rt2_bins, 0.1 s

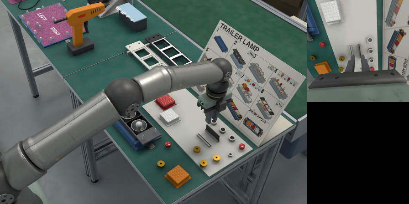R 748 -38 101, 0 0 -100, 100 -8 0, 18. Base. Camera 38 -657 1089, 42 57 -70, 81 -58 1

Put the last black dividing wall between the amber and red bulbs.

0 130 126 126 128 128 132 214 128 128 128
